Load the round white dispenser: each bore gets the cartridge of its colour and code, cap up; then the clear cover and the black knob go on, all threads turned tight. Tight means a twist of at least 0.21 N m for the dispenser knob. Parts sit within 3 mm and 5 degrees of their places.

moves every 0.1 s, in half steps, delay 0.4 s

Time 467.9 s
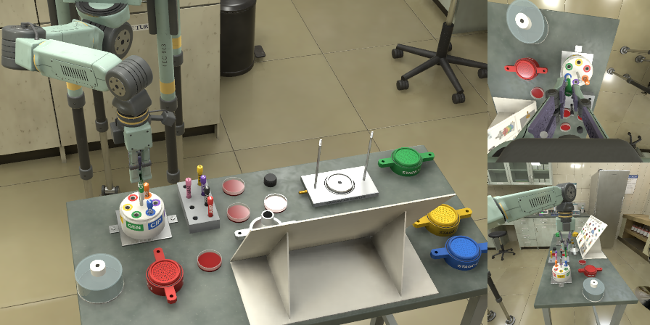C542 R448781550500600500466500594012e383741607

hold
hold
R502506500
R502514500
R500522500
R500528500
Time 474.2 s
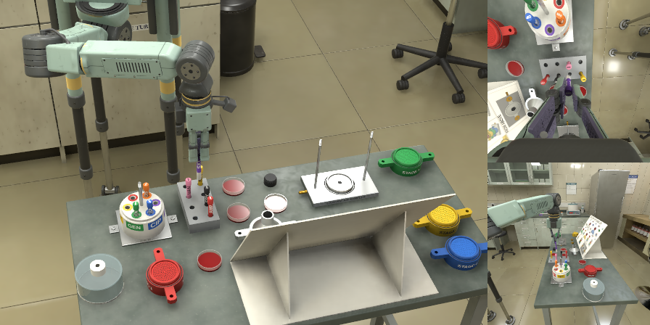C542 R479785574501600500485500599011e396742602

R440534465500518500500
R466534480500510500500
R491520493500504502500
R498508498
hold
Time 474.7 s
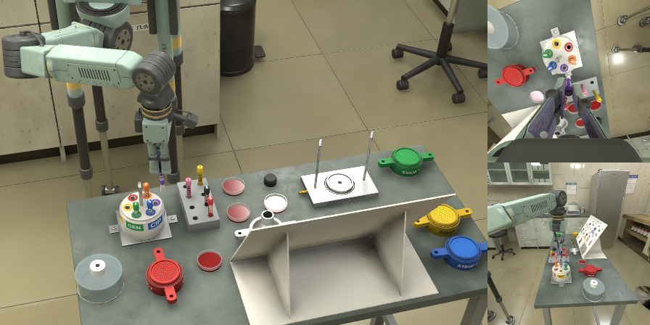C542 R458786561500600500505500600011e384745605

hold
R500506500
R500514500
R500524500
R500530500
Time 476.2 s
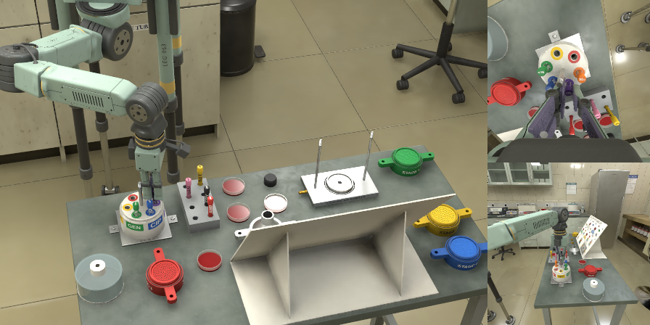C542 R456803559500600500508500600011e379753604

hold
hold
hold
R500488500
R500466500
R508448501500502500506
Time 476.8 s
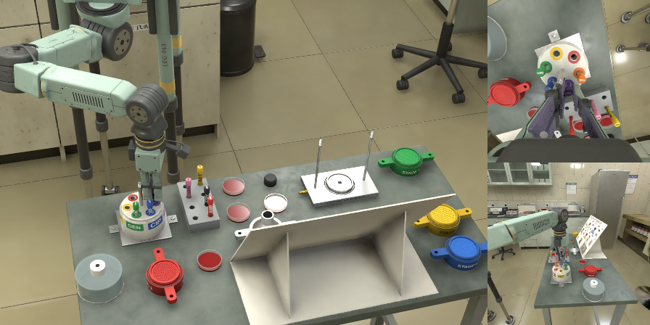C542 R456803559500600500509500600015e378753604

R520440500500508500500
R540450499500514500500
R563472497500516500500
R583496498500518500500
R597514499500520500500
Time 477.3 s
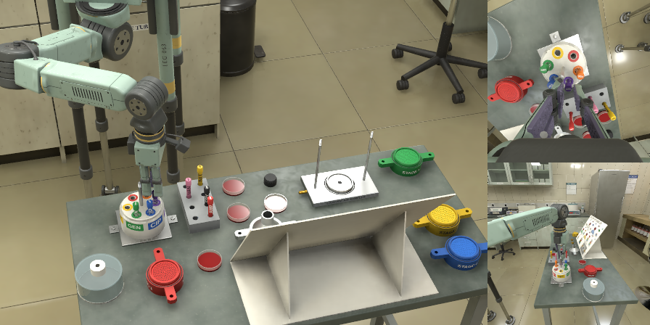C542 R456797559500600500509500600018e380750605

R597528499500520500500
R589532500500518500500
R566534500500514500500
R538534498498510500500
R514528498
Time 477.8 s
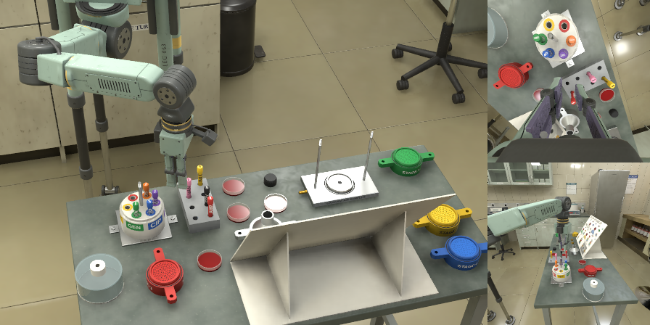C542 R473791559500600500523500597023e395746601

hold
R502502502500500498500
hold
hold
R498514498
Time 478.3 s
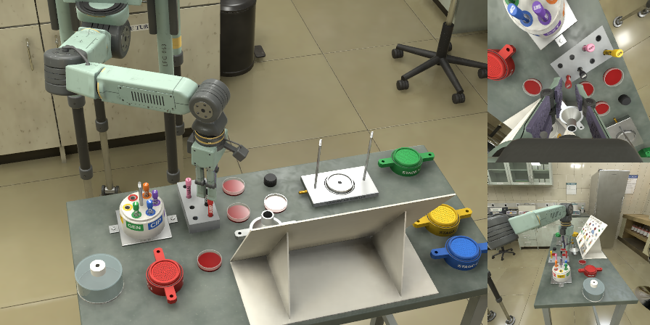C542 R487800559499600500534500594023e407750597

R498526498
R498534498
R500530500500500500486
R500518500
R500508500
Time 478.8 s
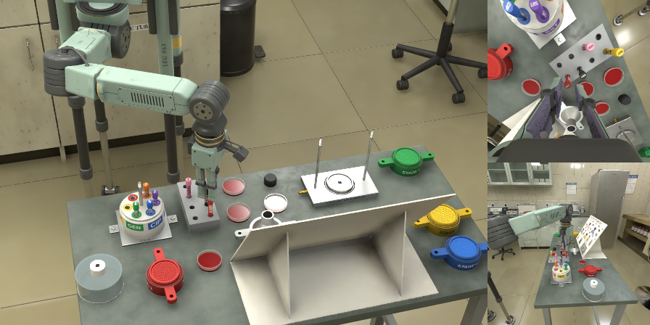C542 R488801559500600500534500594023e407750597

R500502500
hold
hold
hold
R500500500500500500497
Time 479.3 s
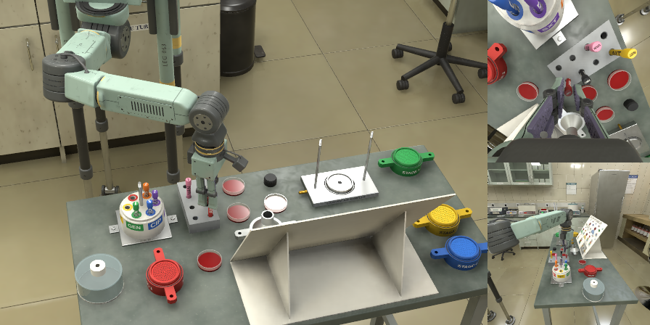C542 R487807558500600500534500594013e406753596

hold
hold
R500476500
R500450500
R496418500500502500500
R488404501500506500500
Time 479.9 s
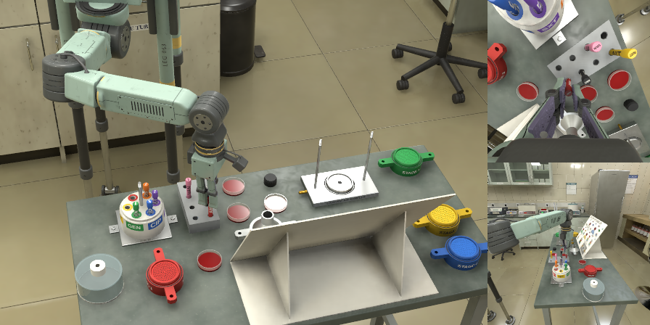C542 R487807559500600500534500594012e406753596

R467400504500510500500
R443410505500510500500
R419434507500510500500
R402454509500510500500
R394472510500510500500
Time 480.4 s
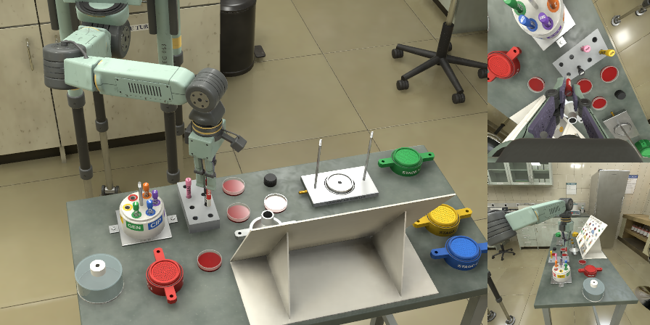C542 R486790559500600500537500593012e407747599

R390484511502512502500
R394500510502510502500
R404516509502510500500
R423542507502510500500
R447560506502508500500
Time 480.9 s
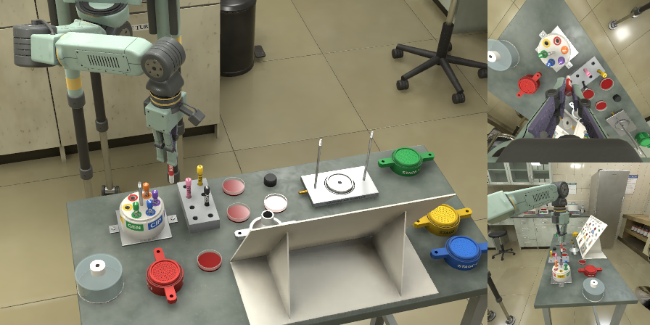C542 R463776561501600499545500589012e390738606

R473562503500506502500
R490548501
R498528502500502500500
R500510500
hold
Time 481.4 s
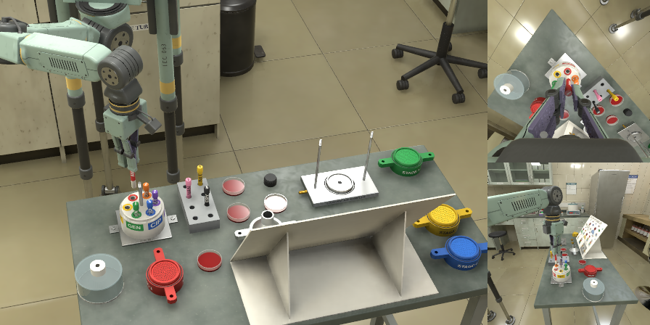C542 R443784563500600500552500585012e371741613

hold
R502506500
R502514500
R502522500
R500528500
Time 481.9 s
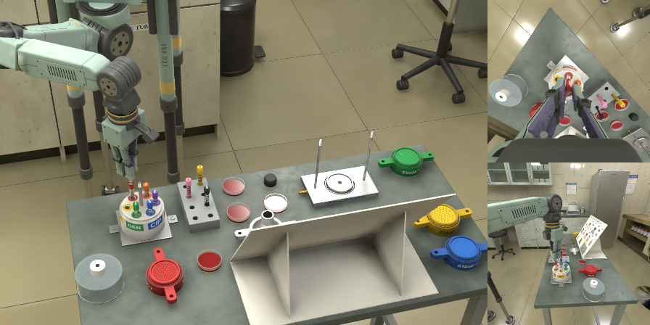C542 R442789563500600500554500584012e369744613

R498536500
R498542500
R500540500
R500532500
R500520500
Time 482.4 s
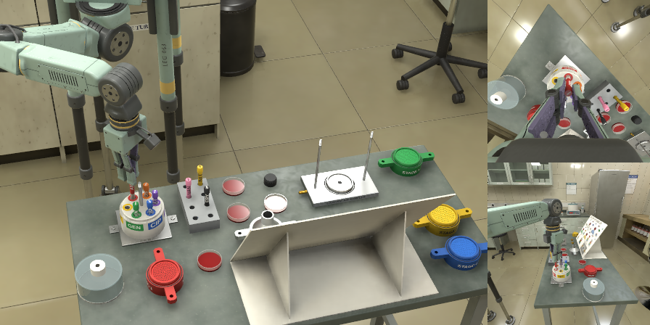C542 R443794563500600500554500584012e369746613

R500512500
hold
hold
hold
R500500500500500500505
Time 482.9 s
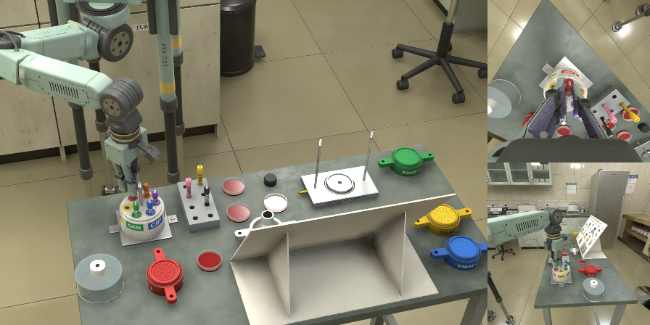C542 R442802563500600500554500584012e367750612

hold
hold
hold
R500486500500500500506
R500462500
R500432500500496500500
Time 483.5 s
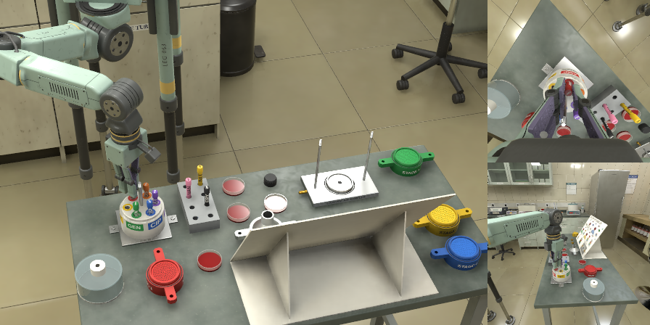C542 R443803563500600500554500584015e367750612

R500408500500492500500
R507402505500486500500
R519412512500482500500
R538442523500478502500
R559472533500478502500
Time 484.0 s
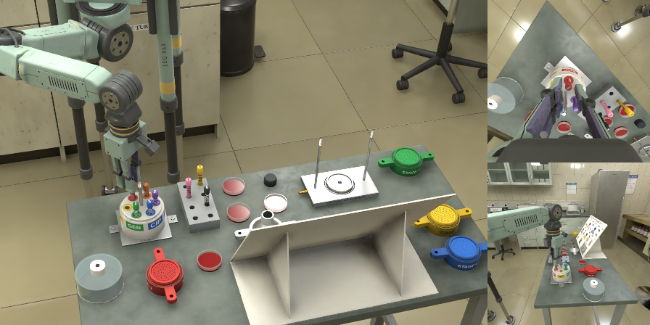C542 R442796563500600500553500585023e368747613

R576508543502476500500
R583534548502474500500
R587552550500472500500
R585558548500472500500
R581560548500474498500
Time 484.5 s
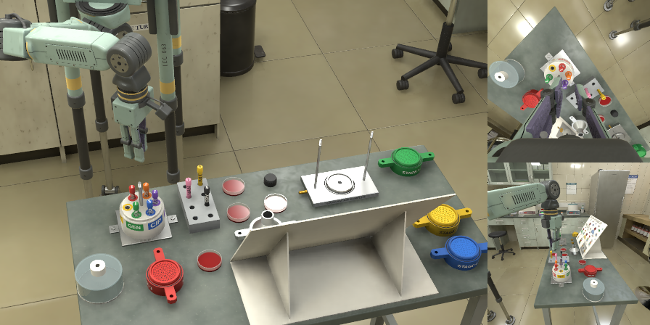C542 R450777567500600500539500592023e375739612

R579562545500474498500
R562556535500478498500
R538548523500484500500
R513532508
R504516502500498498500
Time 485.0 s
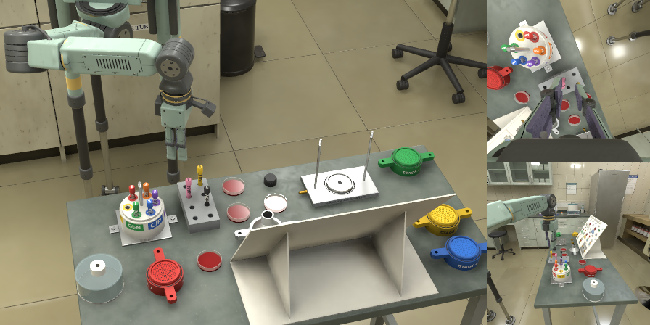C542 R471790580499600500516500599023e386743605

hold
hold
hold
R500512498
R502526498
